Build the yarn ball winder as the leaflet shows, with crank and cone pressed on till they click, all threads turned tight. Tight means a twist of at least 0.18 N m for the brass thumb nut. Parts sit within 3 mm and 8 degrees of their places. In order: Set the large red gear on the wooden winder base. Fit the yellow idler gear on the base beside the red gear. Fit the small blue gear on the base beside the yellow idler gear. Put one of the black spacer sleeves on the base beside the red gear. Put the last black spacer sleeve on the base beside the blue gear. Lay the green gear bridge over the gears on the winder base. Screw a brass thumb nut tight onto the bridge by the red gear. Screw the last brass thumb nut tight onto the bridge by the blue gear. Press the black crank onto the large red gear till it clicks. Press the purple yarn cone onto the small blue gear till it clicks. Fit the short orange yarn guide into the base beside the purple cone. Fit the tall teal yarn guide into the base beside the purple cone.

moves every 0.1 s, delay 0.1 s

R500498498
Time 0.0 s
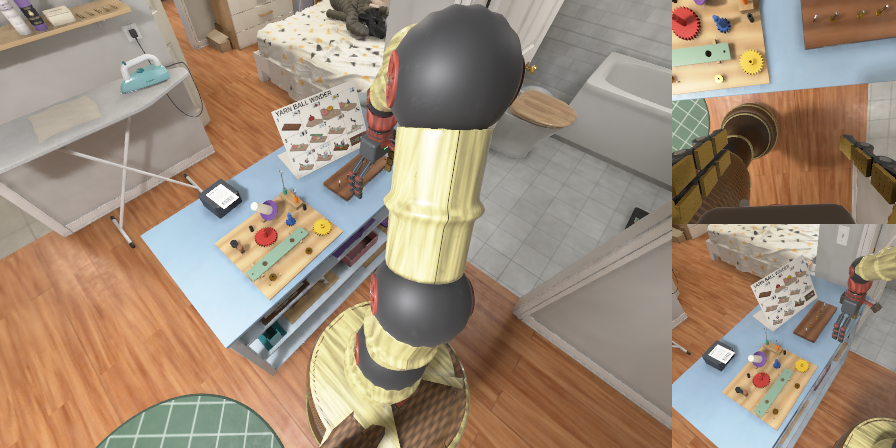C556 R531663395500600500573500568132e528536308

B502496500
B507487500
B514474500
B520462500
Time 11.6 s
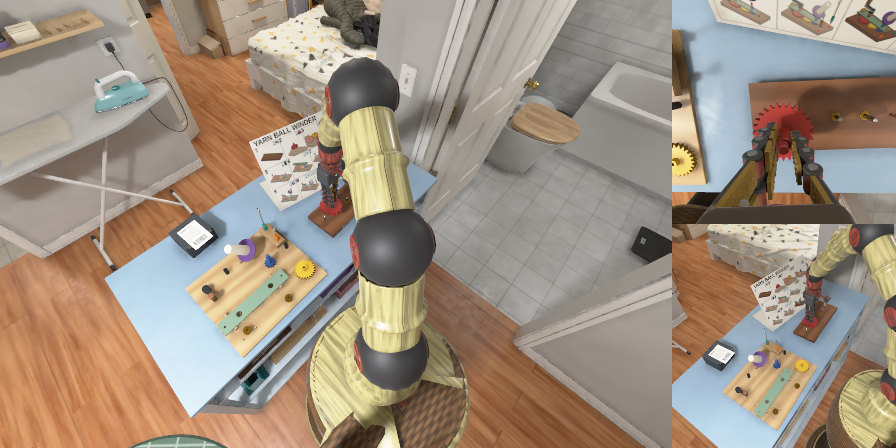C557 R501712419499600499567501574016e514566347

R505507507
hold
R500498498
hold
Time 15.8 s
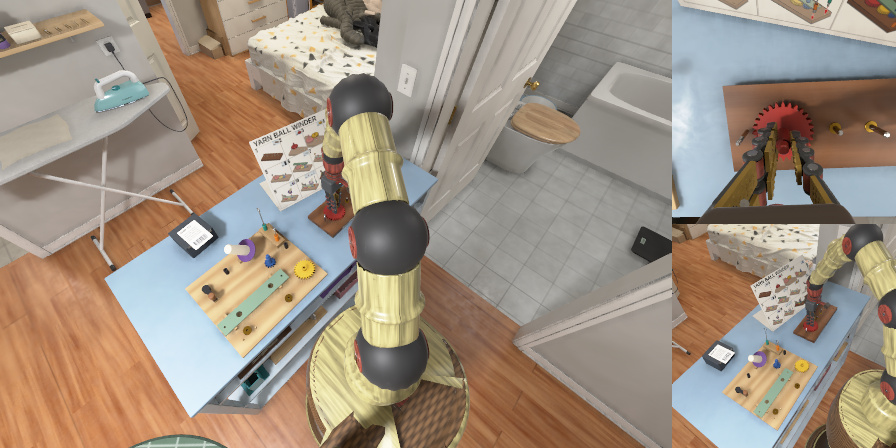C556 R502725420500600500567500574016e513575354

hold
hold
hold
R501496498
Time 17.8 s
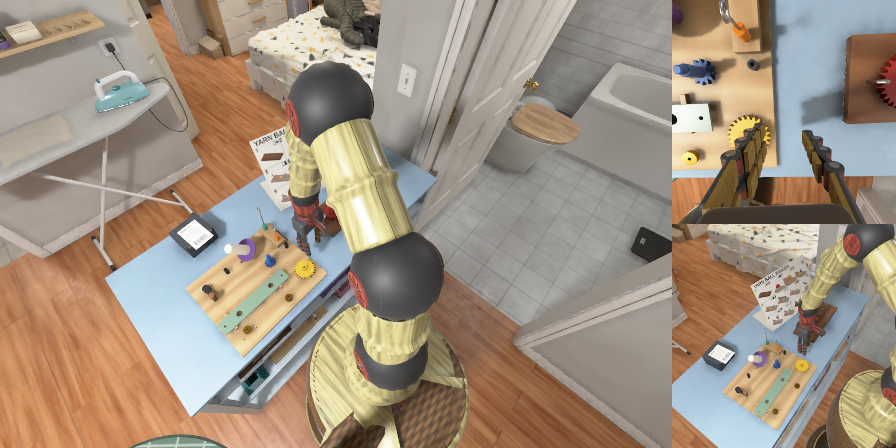C556 R481720372500600501567499574048e502557329

R486513465
R491508475
R496503487
hold
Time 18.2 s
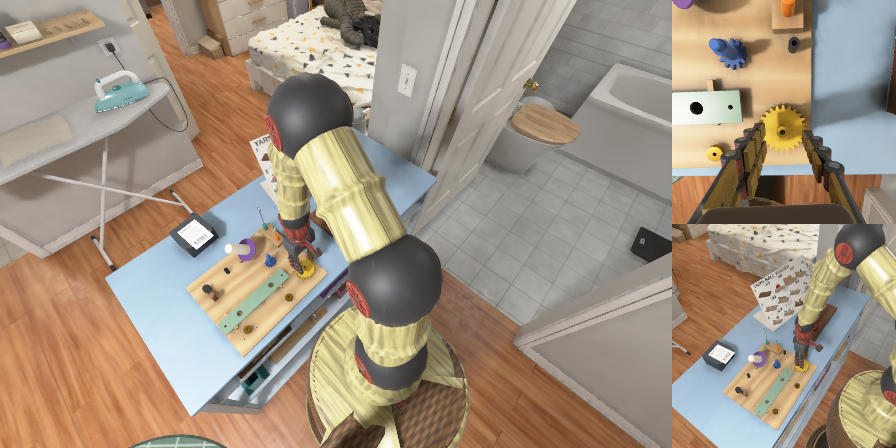C556 R475725359500600501567499574048e496559326

R501499500
hold
R501500500500500500484
R501507501
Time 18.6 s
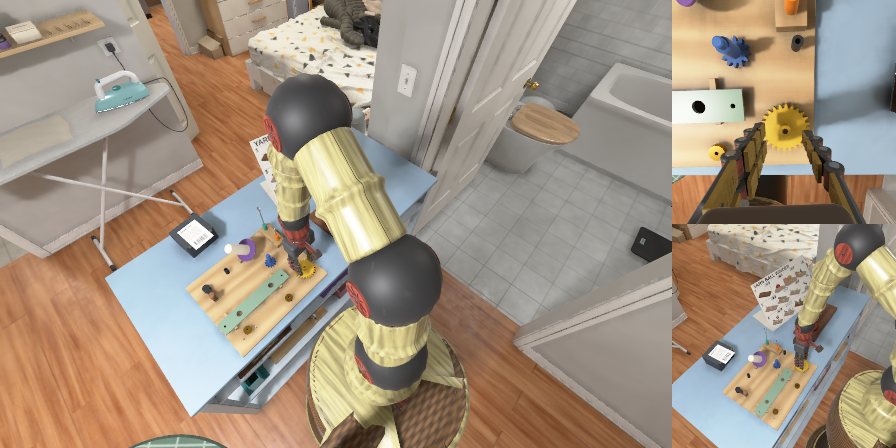C556 R475726358500600500567500574048e495559325

R501514502
R501515502499500500500
R500511501
R501506500
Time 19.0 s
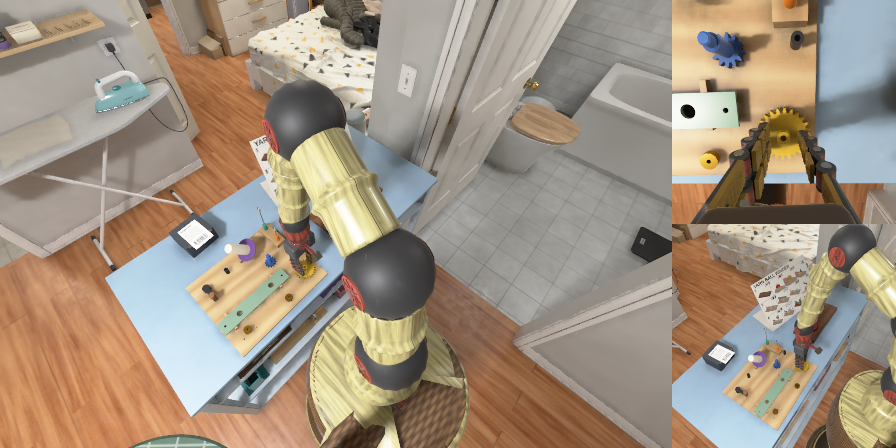C556 R475732359500600499567501574032e493564329

R501501499
hold
R501498499501500500477
hold
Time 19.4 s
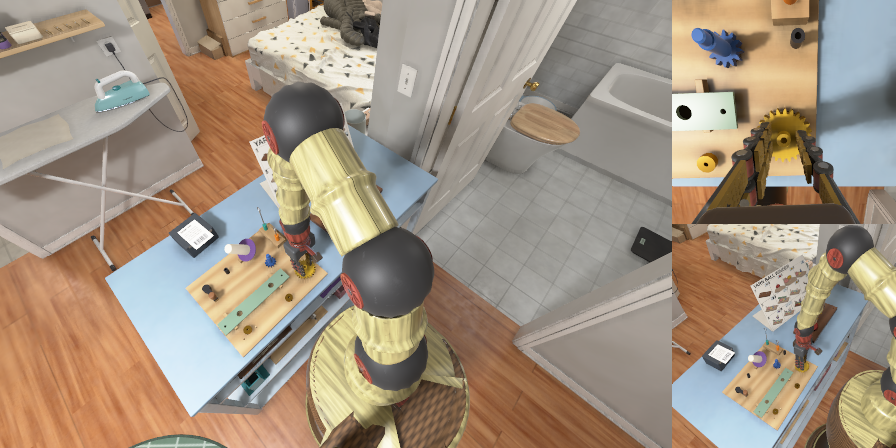C556 R475732359500600499567500574032e493564330

hold
hold
hold
hold
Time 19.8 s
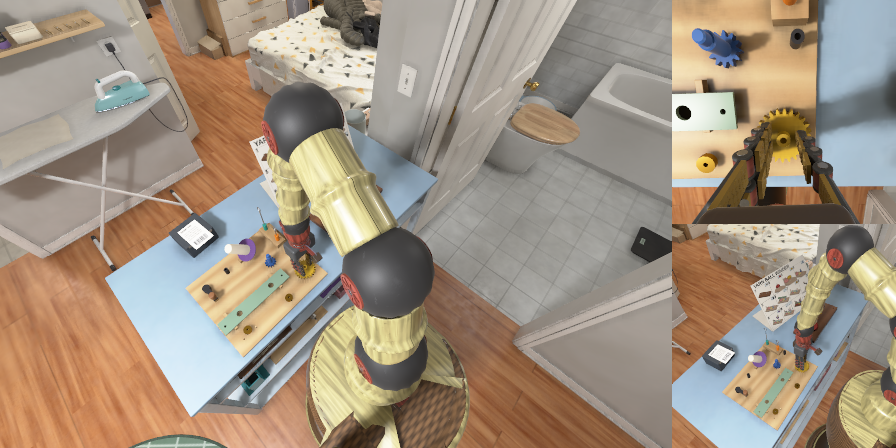C556 R475732359500600500567500574026e493564330

hold
hold
hold
hold
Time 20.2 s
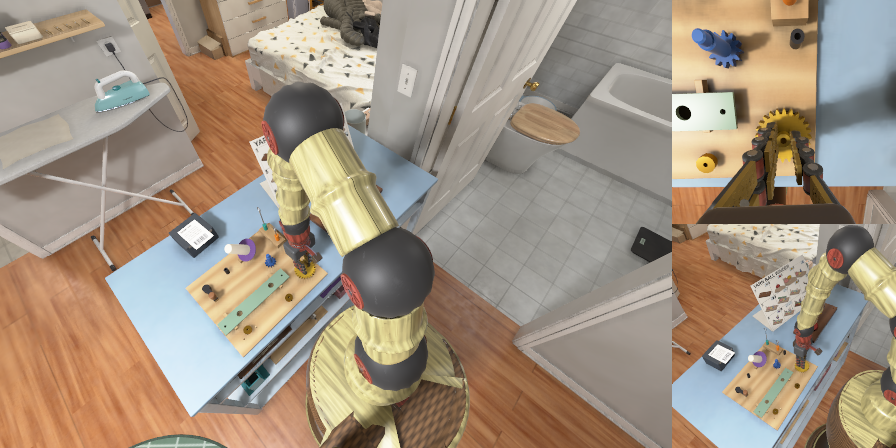C556 R475732359500600500567500574016e493564330

hold
hold
R501491499
R501482500
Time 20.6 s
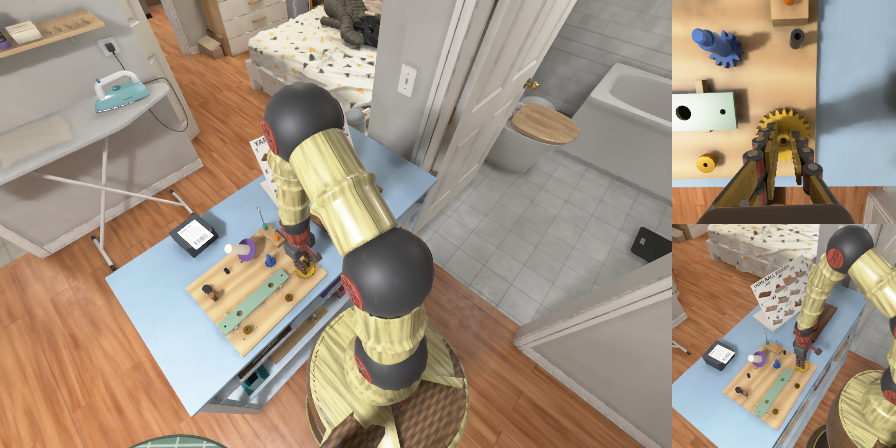C556 R475731359500600500567500574016e493564329

R502469504
R506462509499500500500
R512462522
R519470534
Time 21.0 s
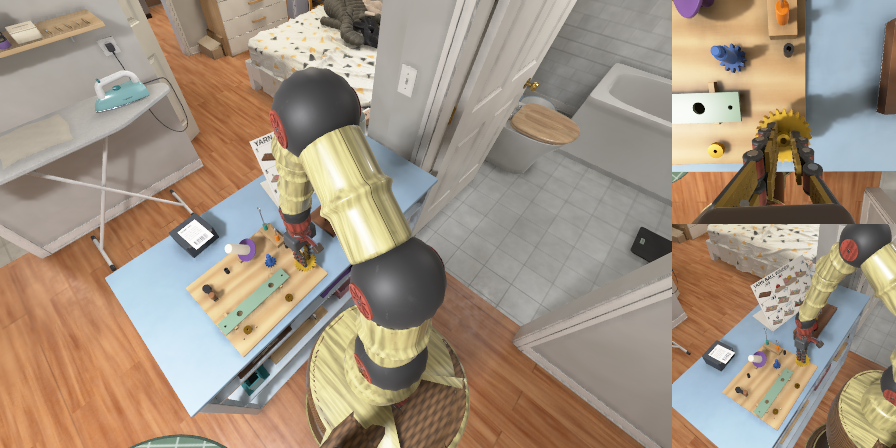C556 R477718364500600500567500574016e500555324

R523479543
R524486547
R525490547
R526493546
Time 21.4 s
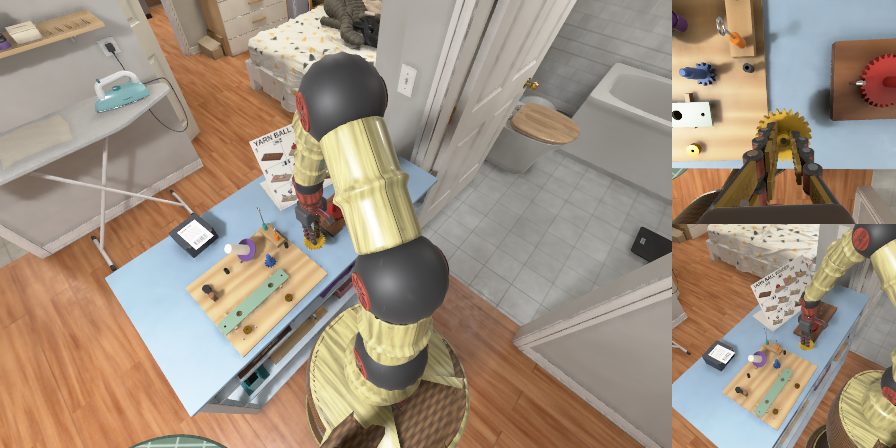C556 R485711380500600499567501574016e505554327

R526494546
R525494547
R525494546
R525494546
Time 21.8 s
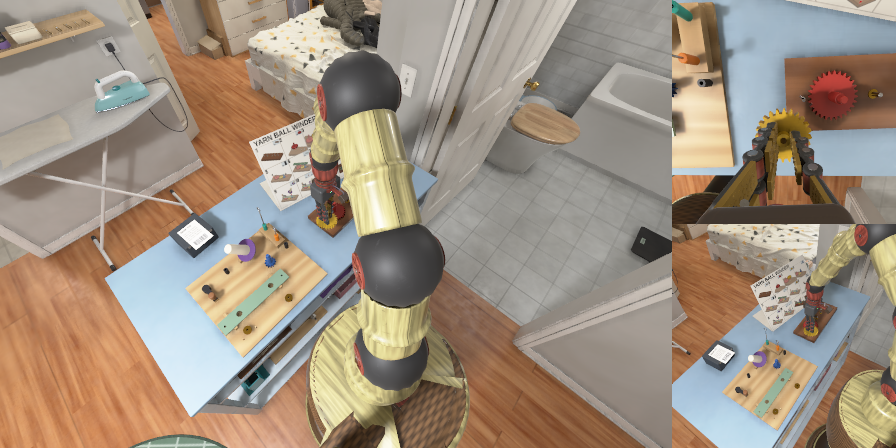C556 R496709400500600499567501574016e511558335

R525494546501500500500
R525495546
R525499545
R524505544
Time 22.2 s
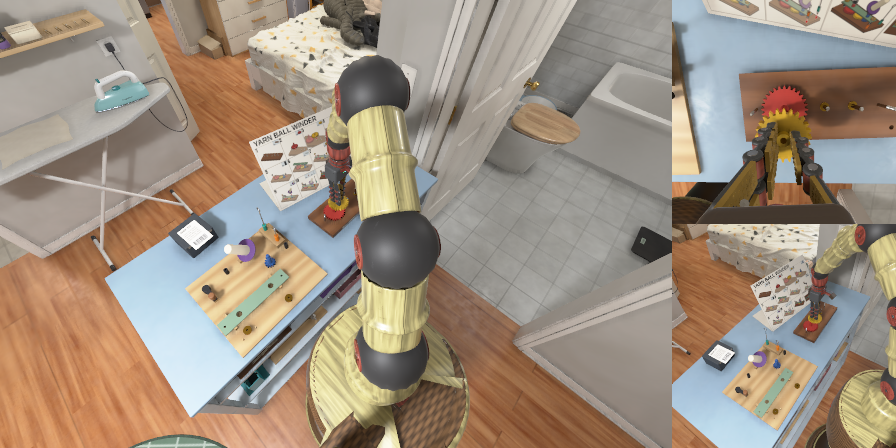C556 R507708419499600499567501574016e517564345

R521516538
R516524530
R509526516
R503521505
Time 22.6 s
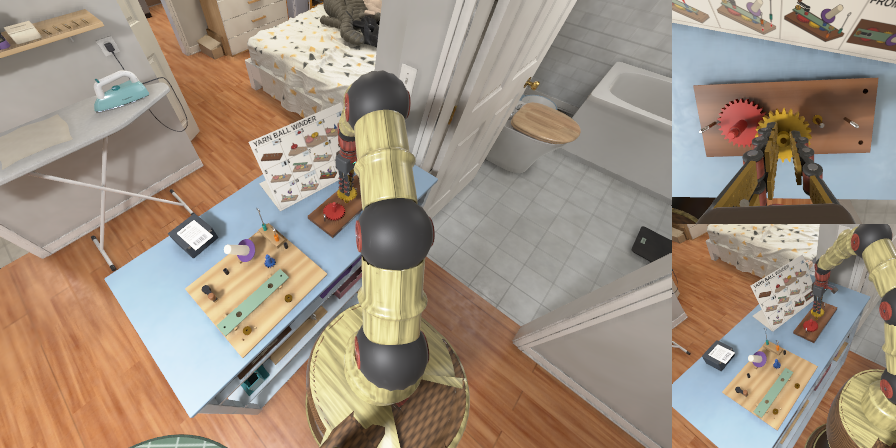C557 R515717435500600498567502574016e521577357

R500512498
hold
hold
hold
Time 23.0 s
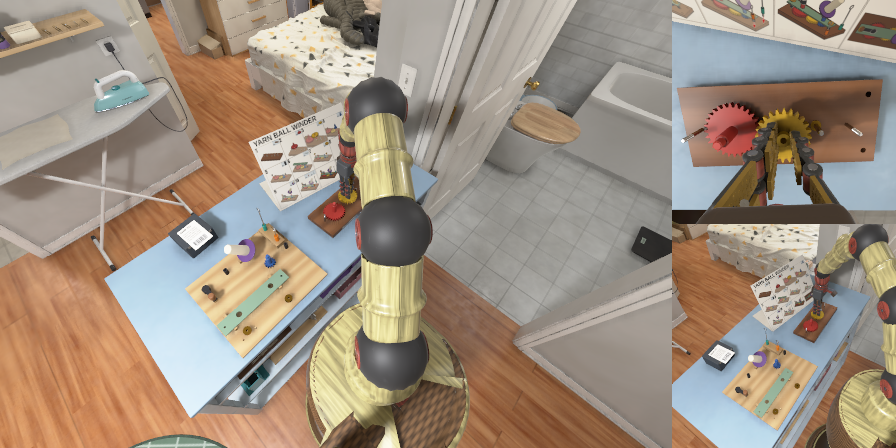C557 R515721435500600500567500574016e521579359

R500499499
R500501498
R499502497
R499503497
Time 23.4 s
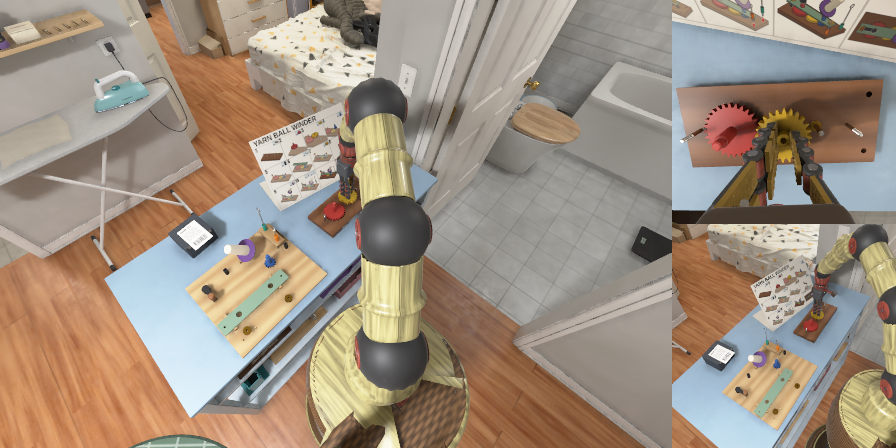C557 R515722435500600499567501574016e521580359

R499503498
R500504498
R500504498
R501504498
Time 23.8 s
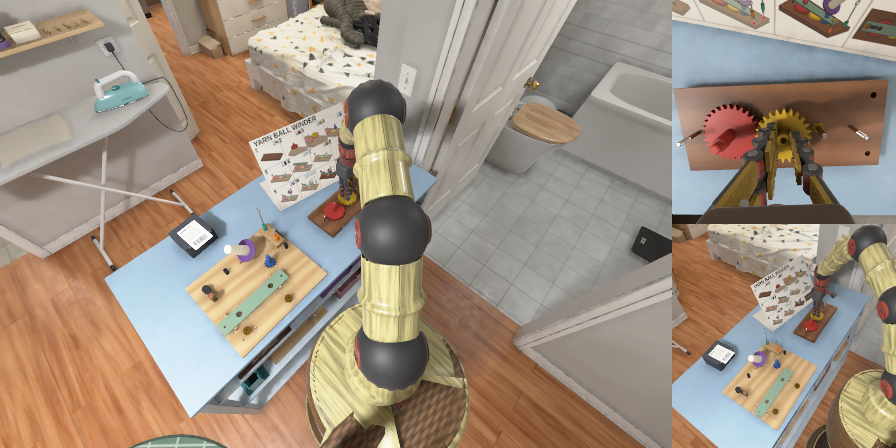C557 R515724435500600500567500574016e521581360

R501503498
R500503498
R500503498
R500503498
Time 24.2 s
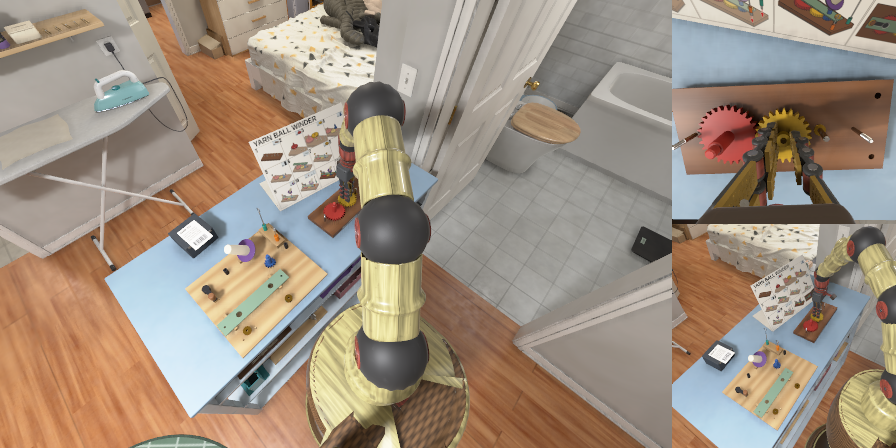C557 R515726435500600500567500574016e521582360

R501502498
R501502498
R500503498
R500502498
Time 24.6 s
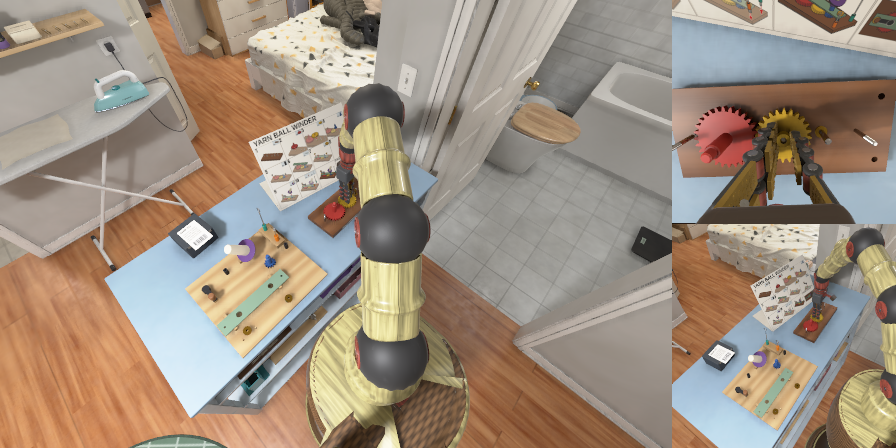C557 R515728435500600500567500574016e521583361

R500498498
hold
hold
hold
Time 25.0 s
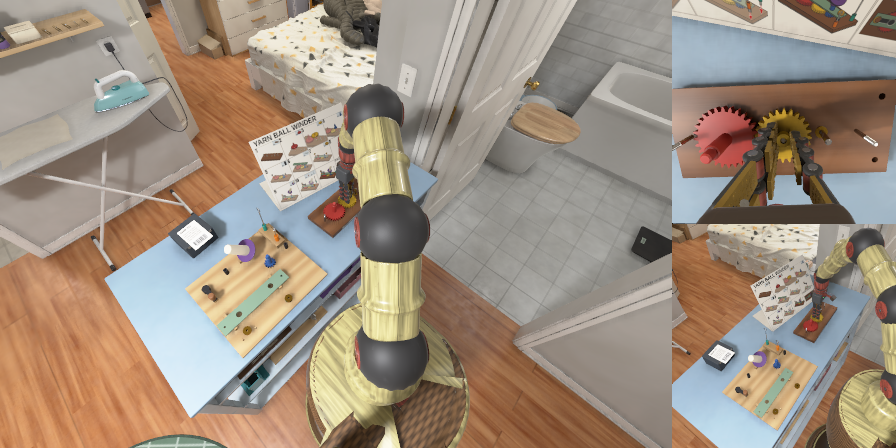C557 R515728435500600500567500574016e521583361

hold
hold
R501498498500500500514
hold
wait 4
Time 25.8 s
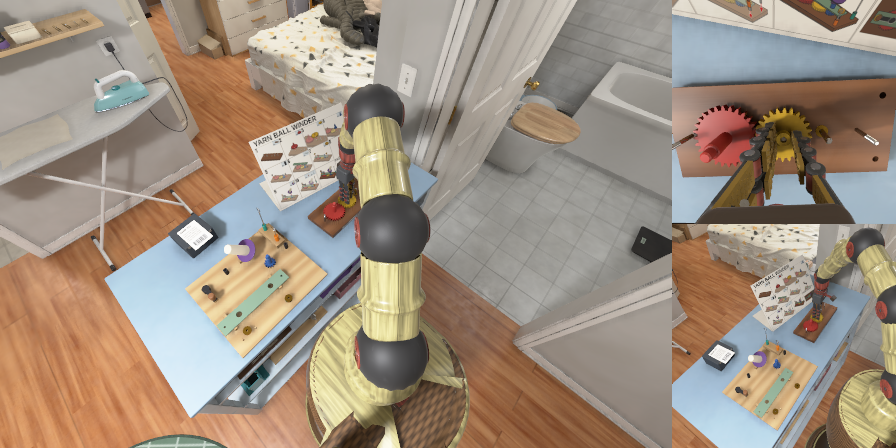C557 R515728434500600499567501574028e521583361

R499496499
R499485499
R498472498500500500519
R491462491
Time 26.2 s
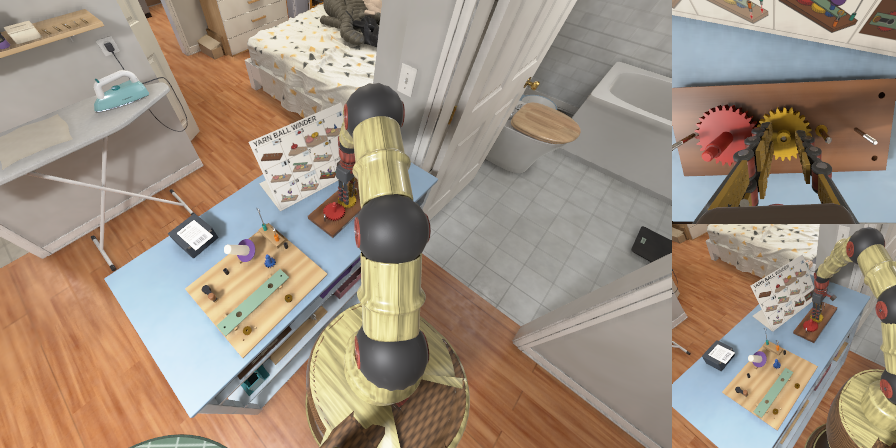C557 R515725434500600500567500574030e521580359

R483461480
R472469471
R465481465
R461491462
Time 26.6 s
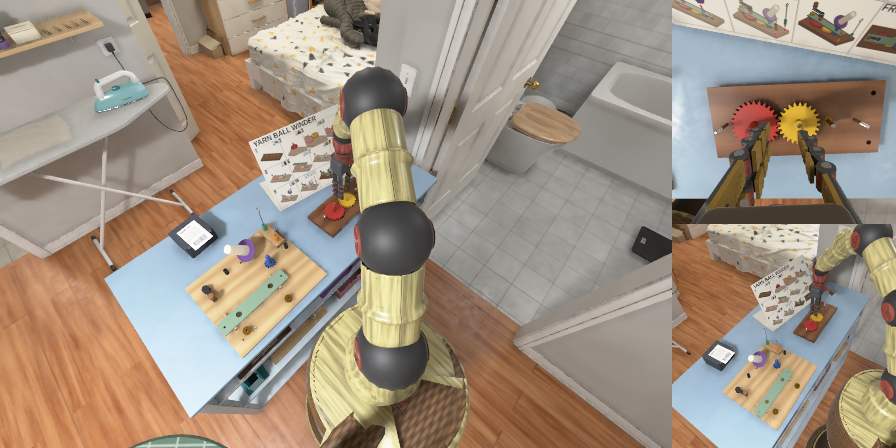C557 R508712428500600500567500574040e517570351

R461495462500500500500
R461498461
R461499461
R461500460
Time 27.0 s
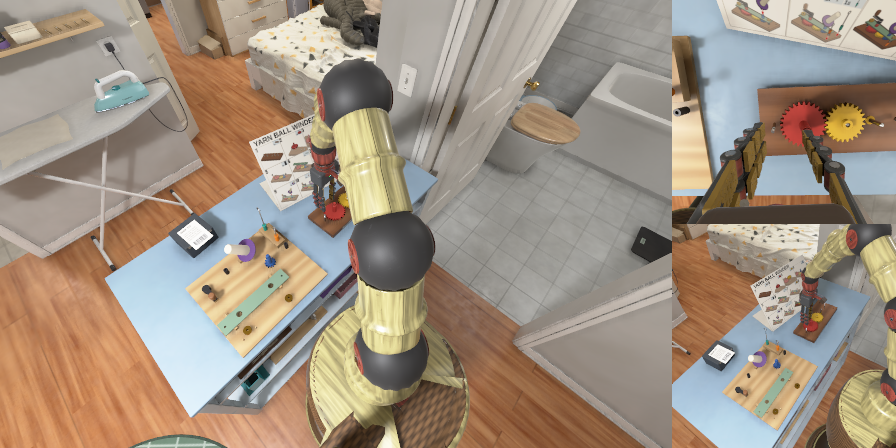C556 R492710413500600501567499574049e510564343

R461500460
R461499461
R461499461
R461500461
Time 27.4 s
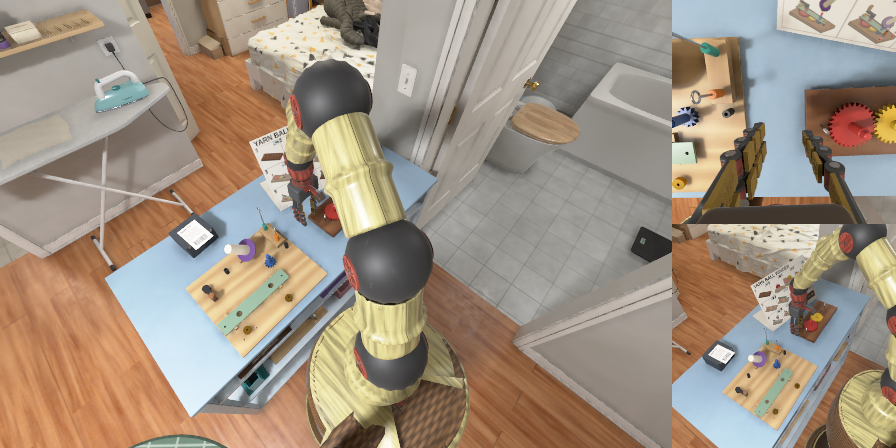C556 R473710395501600500567499574049e499559333

R461500461
R462501461
R462501462
R463503463
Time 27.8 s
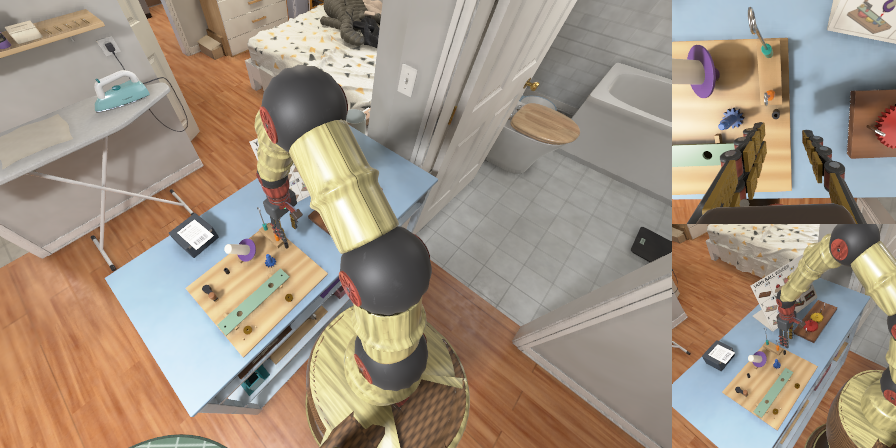C556 R459711381501600501567499574049e493558327

R466506466
R475510475
R485512484
R494508493
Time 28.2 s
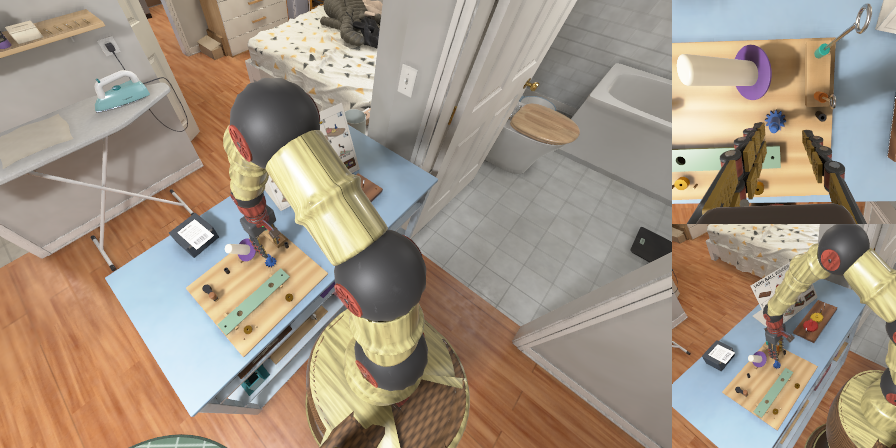C556 R444714367501600501567499574049e484560322

hold
hold
hold
hold
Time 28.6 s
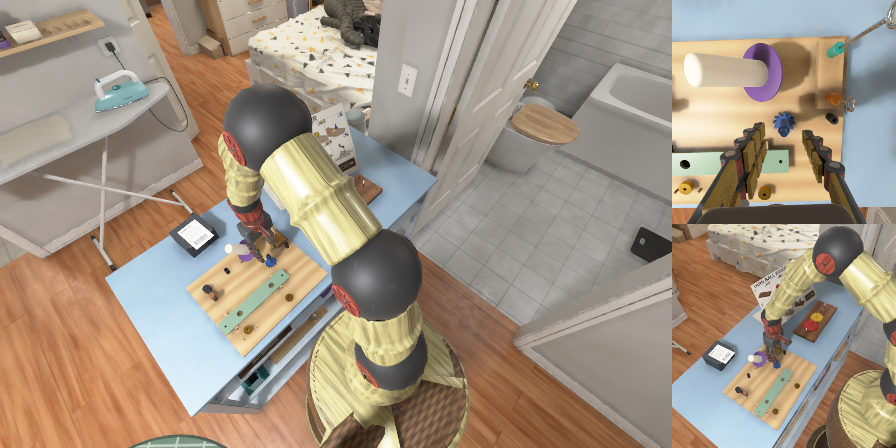C556 R443716366500600500567500574049e483560322

hold
hold
hold
hold
R502508500500500500483
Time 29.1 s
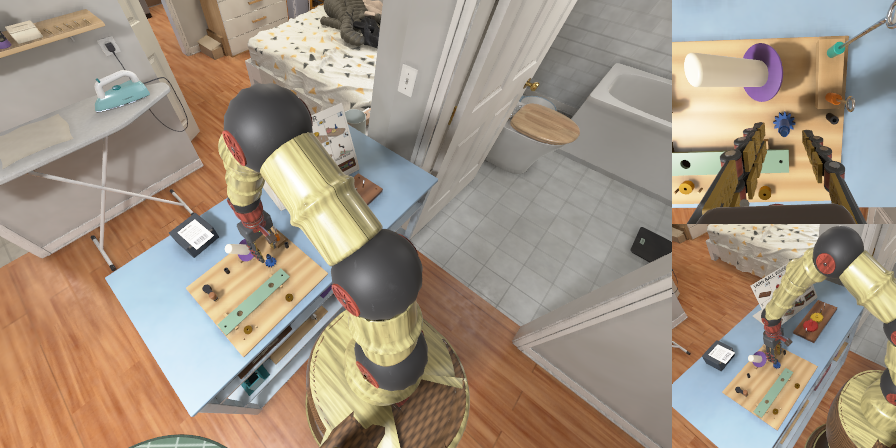C556 R443716366500600500567500574049e483560322

R502518500
R502525500
R502524500
R502520499
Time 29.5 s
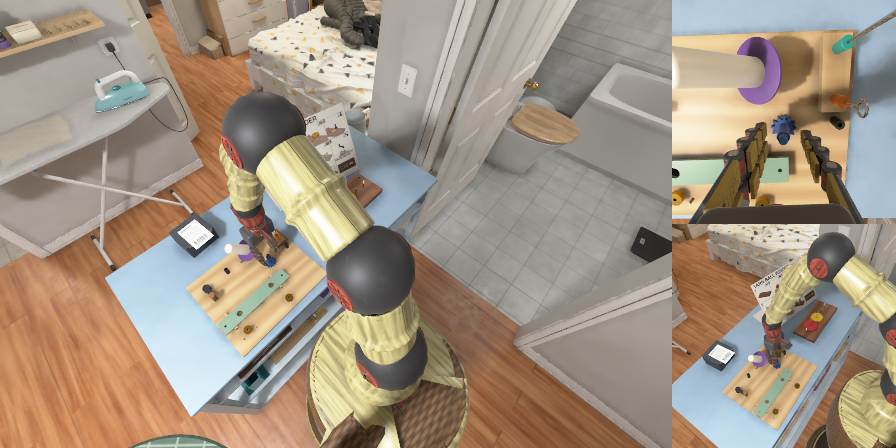C556 R443726366500600499567500574037e480566326

R502513499501501500500
R501505499
hold
R501498500
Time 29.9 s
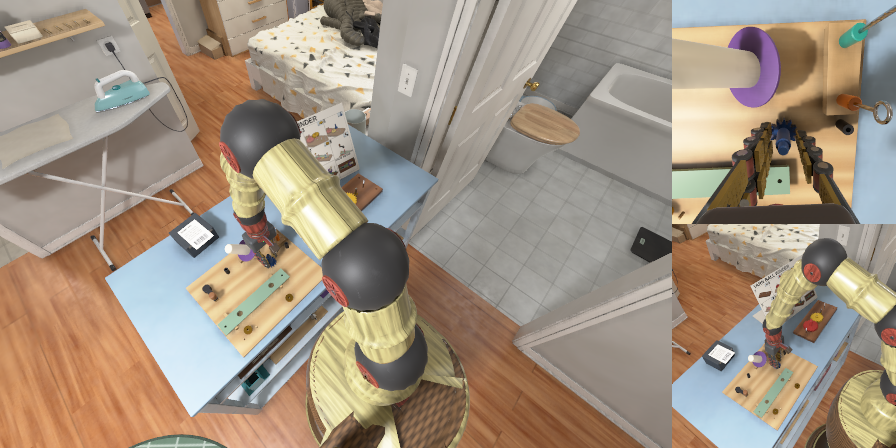C556 R443730366500600500568499574032e478569327

R502498500500499500477
hold
hold
R501499500
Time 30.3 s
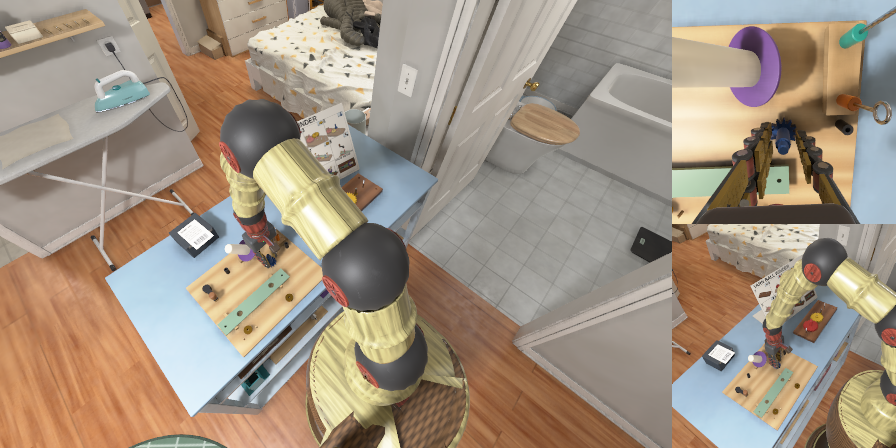C556 R443729366501600500567499574030e478569327

hold
hold
hold
hold
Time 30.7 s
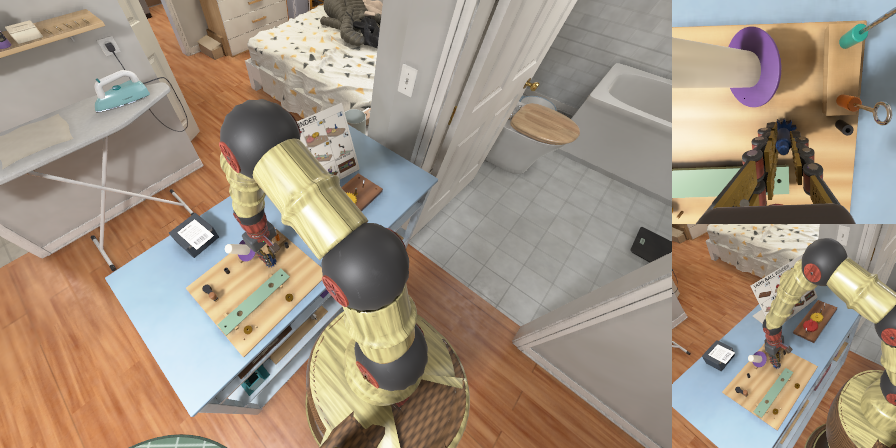C556 R443730366501600500567499574016e478569327

hold
hold
R501491500
R502481501
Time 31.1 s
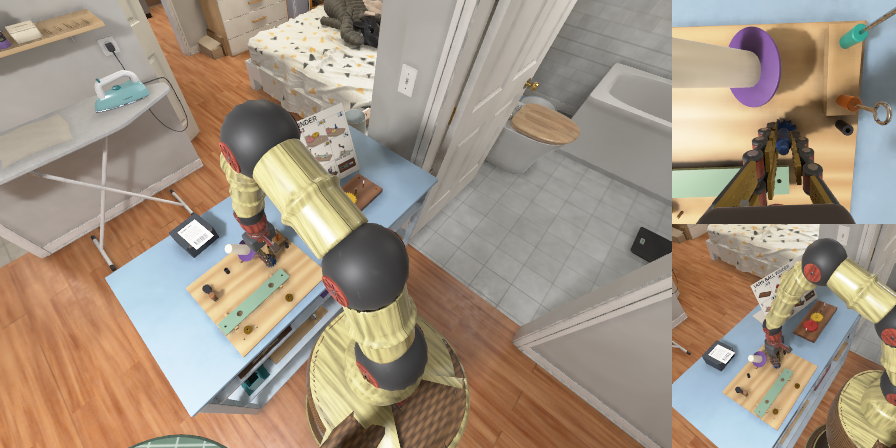C556 R443729366501600500567499574016e478569327

R504468504
R510462507
R520463517
R529470528
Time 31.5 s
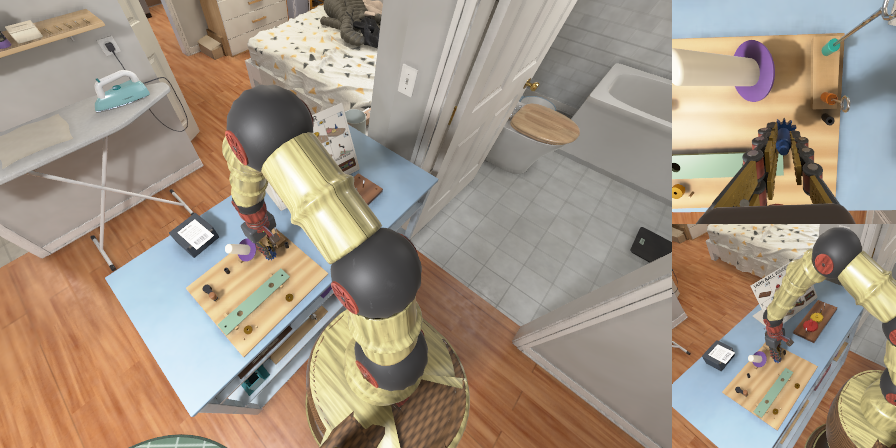C556 R446717368500600501567499574016e483562323

R536480535499501500500
R539488537
R539493537
R539494537
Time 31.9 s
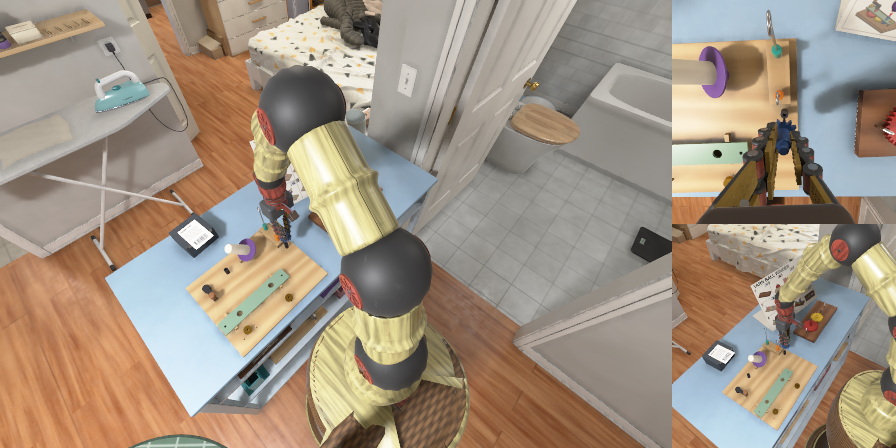C556 R460709383499600499568501574016e493557326

R539495536
R539495537
R540496537
R539496537
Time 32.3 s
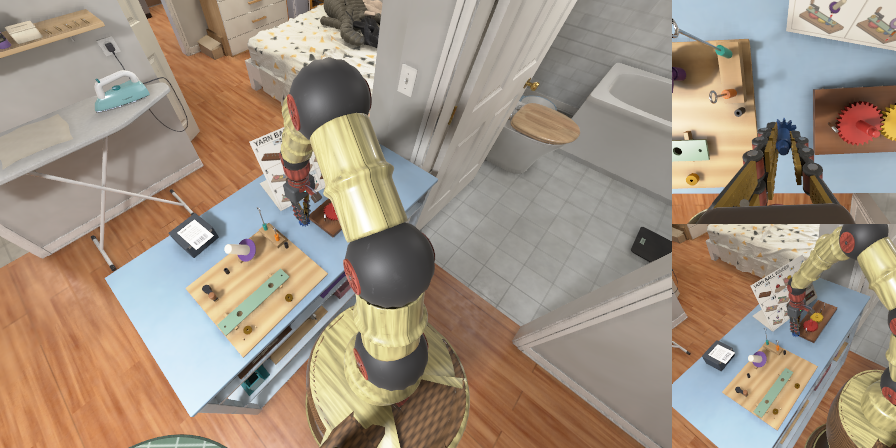C556 R479707400500600499568501574016e504559336

R539496536
R539496536
R539495537
R538495537
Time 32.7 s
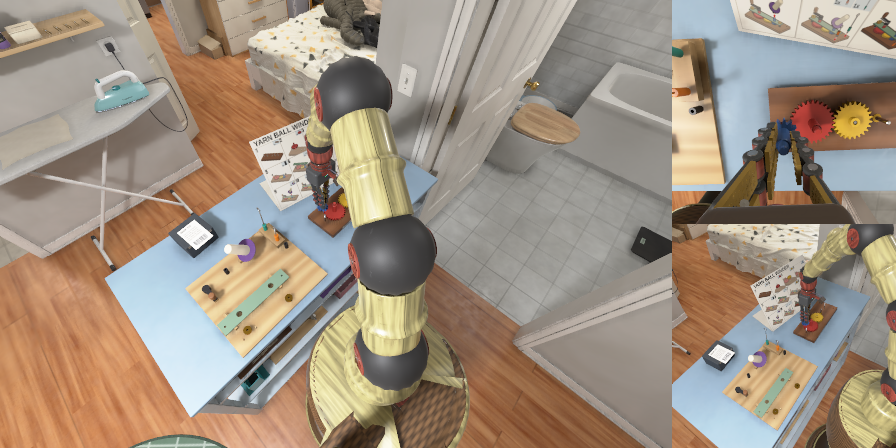C556 R493706414500600499568501574016e510562341

R538495536
R538495536
R538497536
R538501535
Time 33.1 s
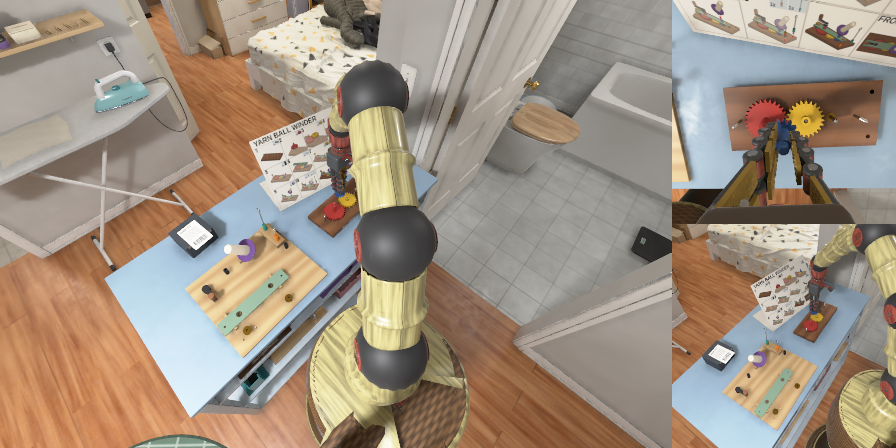C556 R509705430500600499568501574016e518567349

R536507533
R531513529
R520517519
R510517509
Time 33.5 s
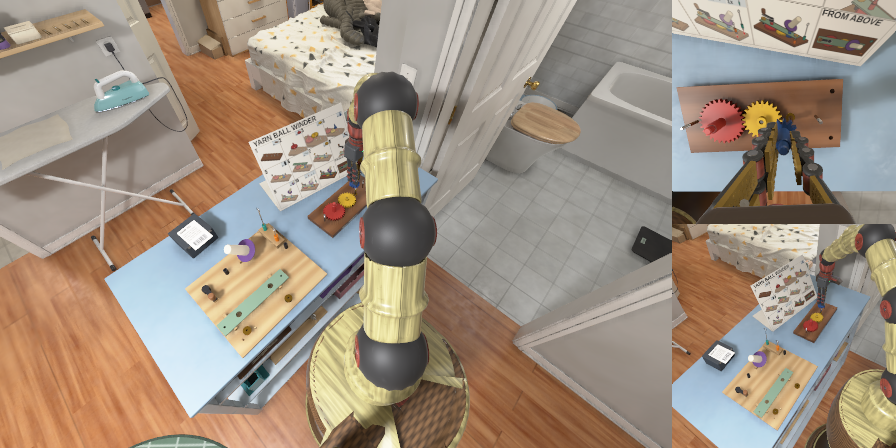C557 R524711444500600499568501574016e525579359

R502510501
hold
hold
hold
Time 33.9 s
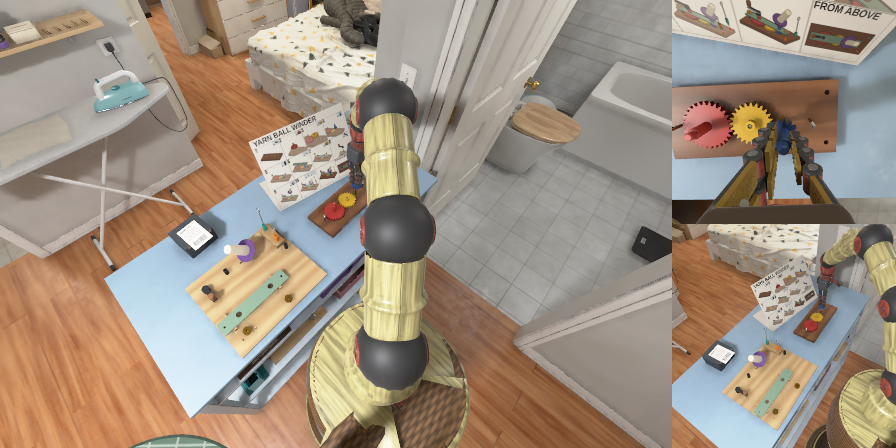C557 R525714444501600500568500574016e526580360

R501499499
hold
R500500499500499500500
R499501498500498500500
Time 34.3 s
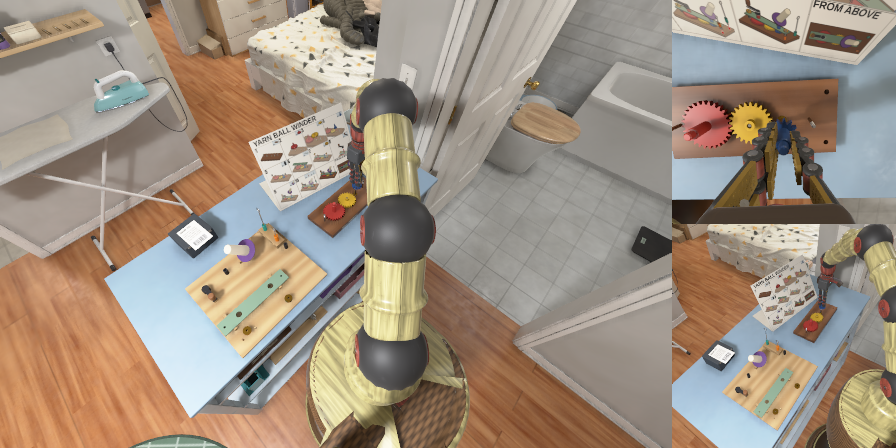C557 R525714445500600500567500574016e526581360

R498503498500497500500
R499504499501497501500
R499504499
R500503498500499500500
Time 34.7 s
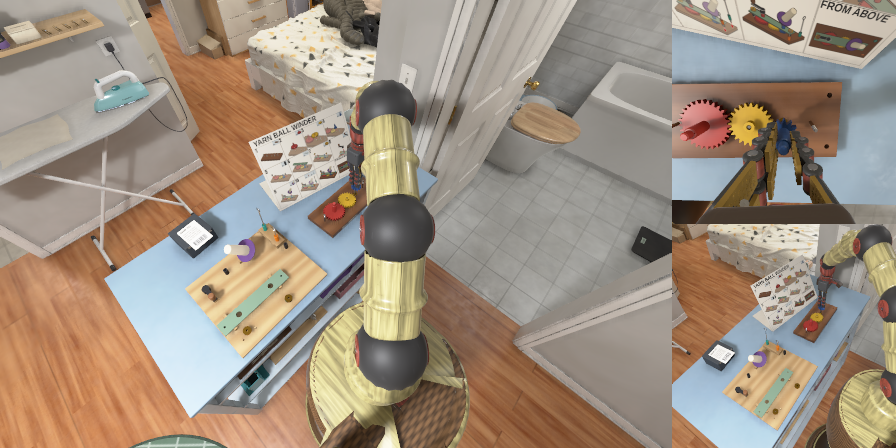C557 R524716445500600500564500576016e526582361

R500503498
R500503499
R500505498
R501506498
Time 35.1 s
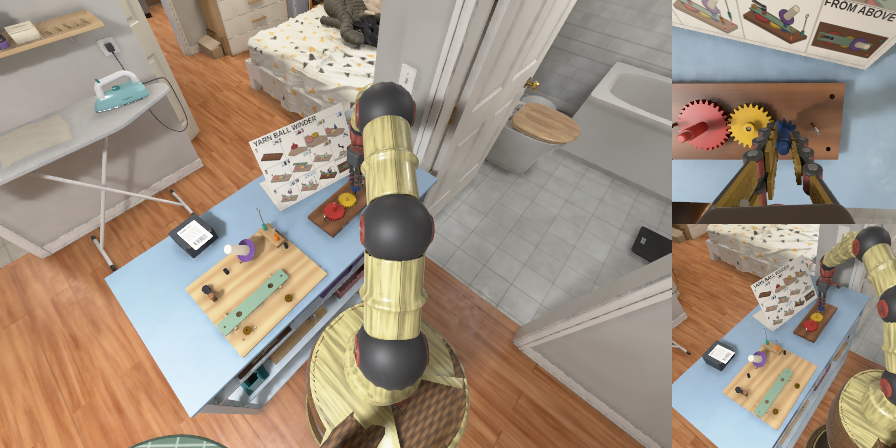C556 R524718445500600500564500577016e526583362

R501504499
R501503499
R501503499
R501503499
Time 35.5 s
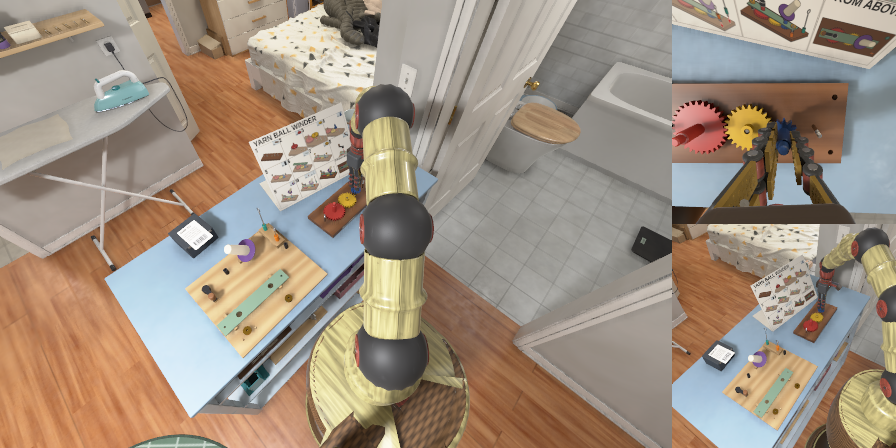C557 R524721445500600500564500577016e526585363

R501503499
R501503499
R501504499
R501503499
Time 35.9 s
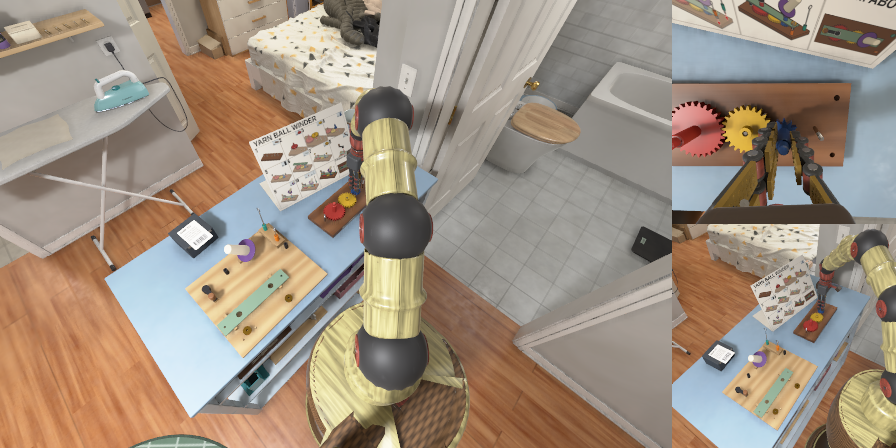C557 R524723445500600500564500577016e526586364

R501503499
R501503499
R501503499
R501503499
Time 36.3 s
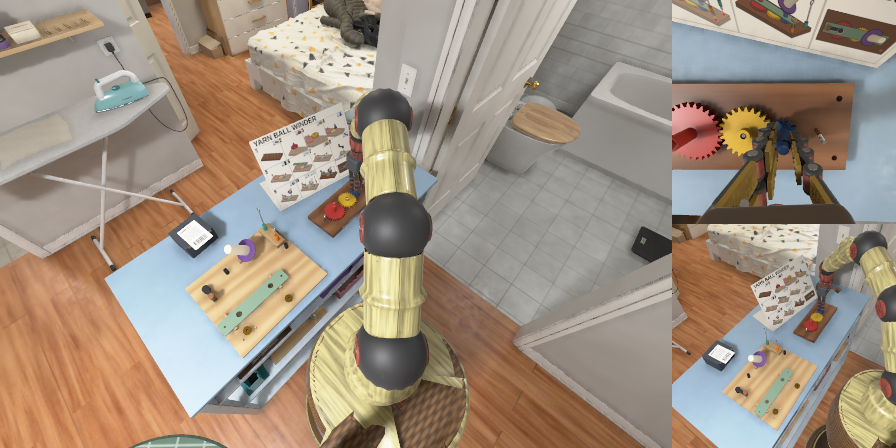C557 R524725445500600500564500577016e526588364

R500498498
R501498499
R501498499
hold
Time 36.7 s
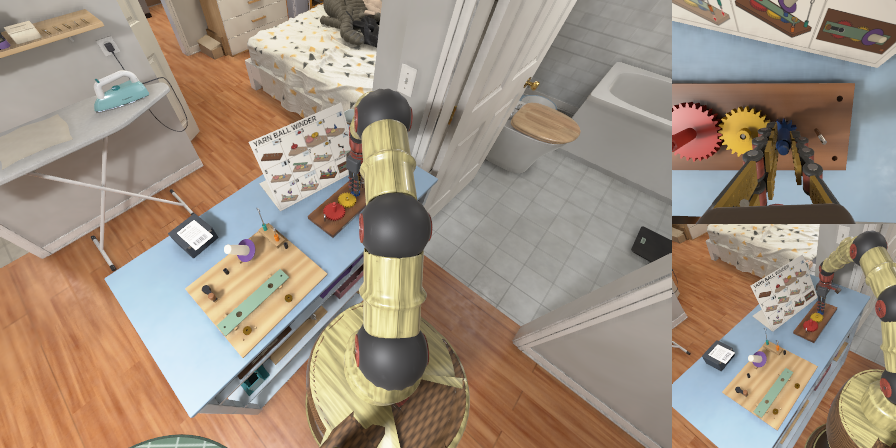C557 R524725445500600500564500577016e526588364

hold
hold
R501498499500500500514
hold
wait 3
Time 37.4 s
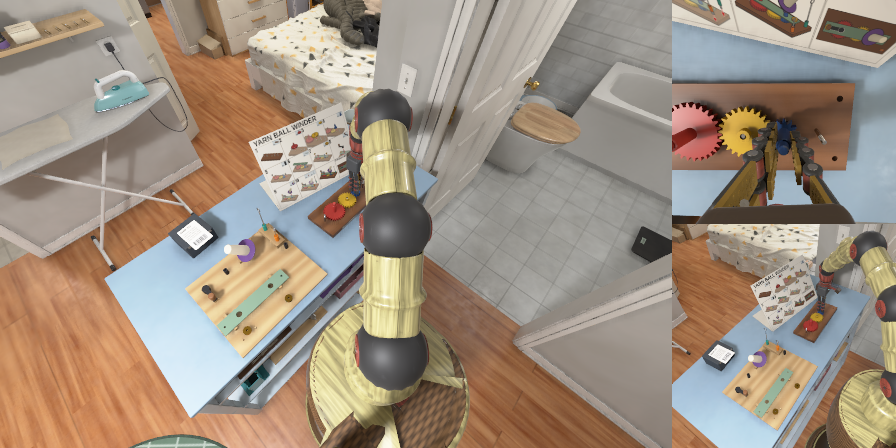C557 R524725445500600500564500577017e526588364

hold
R500497498
R500487498
R500474498501500500504
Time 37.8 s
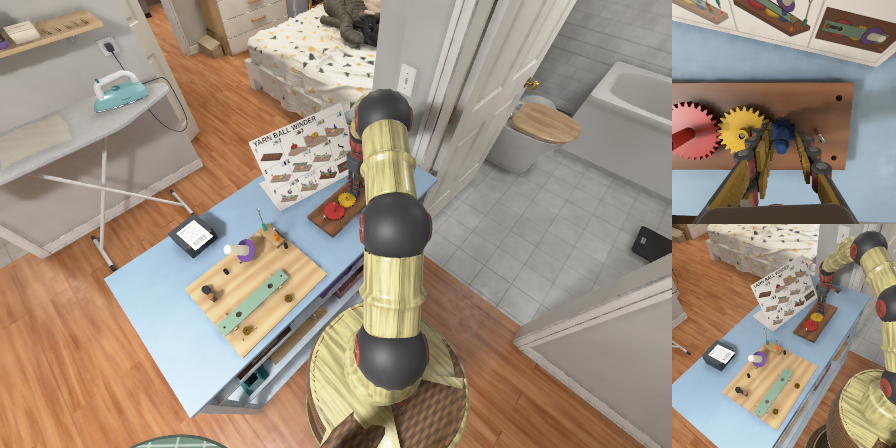C557 R524725445500600500564500577030e526588364

R498458498
R496450495500501500500
R485452488499503500500
R472462477499506500500
